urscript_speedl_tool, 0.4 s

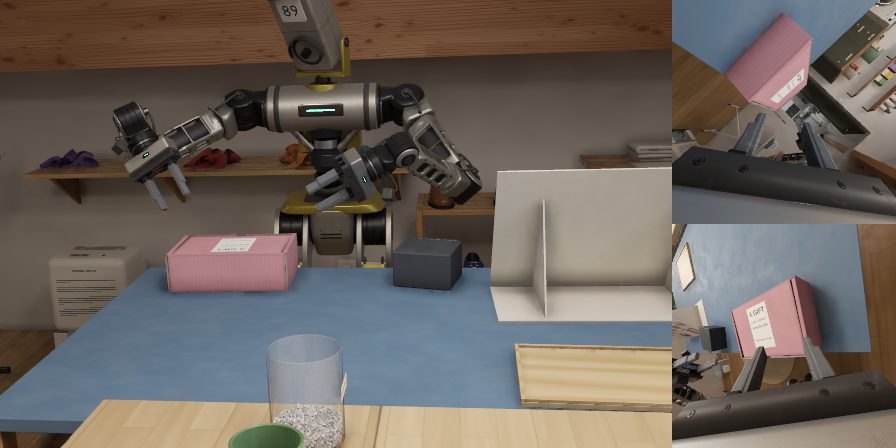R -366 363 1745, 47 80 -38, -84 53 7, 50. L -56 371 1728, -89 44 -13, -31 -79 -53, 50. Base. Camera 537, -1 24 97, 100 4 0

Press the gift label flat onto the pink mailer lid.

halt
